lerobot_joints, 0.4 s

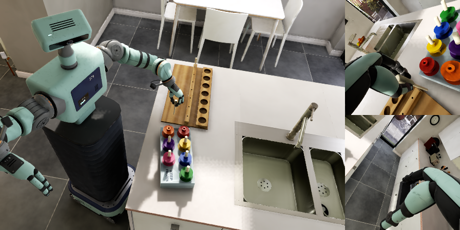R joints -18 106 70 92 148 -126 60, 314 -465 503, 0 0 -100, 100 0 0, 81, tips 13 -10 103, 18 89 104, 3 90 105. L joints 37 47 -15 133 97 -139 104, 416 222 208, 0 0 -100, -100 0 0, 5, tips 13 -29 104, 20 -47 105, 4 -46 105. Torso joints 357. Base. Camera 728 -578 1160, -24 59 -77, 89 46 8
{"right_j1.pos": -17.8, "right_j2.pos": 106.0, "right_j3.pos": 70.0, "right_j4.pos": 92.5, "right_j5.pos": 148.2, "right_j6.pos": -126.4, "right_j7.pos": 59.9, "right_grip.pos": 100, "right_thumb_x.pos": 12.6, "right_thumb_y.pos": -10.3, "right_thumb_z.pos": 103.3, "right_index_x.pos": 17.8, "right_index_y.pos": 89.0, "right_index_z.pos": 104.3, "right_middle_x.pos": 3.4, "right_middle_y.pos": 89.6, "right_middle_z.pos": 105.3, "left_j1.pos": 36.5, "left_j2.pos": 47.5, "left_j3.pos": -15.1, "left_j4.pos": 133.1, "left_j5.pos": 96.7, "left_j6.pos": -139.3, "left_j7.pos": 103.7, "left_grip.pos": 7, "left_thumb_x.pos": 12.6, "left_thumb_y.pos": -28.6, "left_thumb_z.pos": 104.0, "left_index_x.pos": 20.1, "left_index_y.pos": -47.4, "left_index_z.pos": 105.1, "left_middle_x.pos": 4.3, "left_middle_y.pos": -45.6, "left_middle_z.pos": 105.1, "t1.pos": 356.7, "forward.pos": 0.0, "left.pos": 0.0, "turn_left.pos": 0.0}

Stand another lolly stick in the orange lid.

{"right_j1.pos": -17.7, "right_j2.pos": 106.0, "right_j3.pos": 70.2, "right_j4.pos": 92.5, "right_j5.pos": 148.5, "right_j6.pos": -126.8, "right_j7.pos": 60.2, "right_grip.pos": 100, "right_thumb_x.pos": 12.6, "right_thumb_y.pos": -10.3, "right_thumb_z.pos": 103.3, "right_index_x.pos": 17.8, "right_index_y.pos": 89.0, "right_index_z.pos": 104.3, "right_middle_x.pos": 3.4, "right_middle_y.pos": 89.6, "right_middle_z.pos": 105.3, "left_j1.pos": 45.4, "left_j2.pos": 38.8, "left_j3.pos": -26.1, "left_j4.pos": 129.2, "left_j5.pos": 93.5, "left_j6.pos": -140.9, "left_j7.pos": 107.7, "left_grip.pos": 0, "left_thumb_x.pos": 13.9, "left_thumb_y.pos": -43.3, "left_thumb_z.pos": 98.9, "left_index_x.pos": 18.3, "left_index_y.pos": -39.6, "left_index_z.pos": 102.0, "left_middle_x.pos": 4.3, "left_middle_y.pos": -38.2, "left_middle_z.pos": 101.3, "t1.pos": 356.0, "forward.pos": -0.1, "left.pos": -0.1, "turn_left.pos": 0.0}
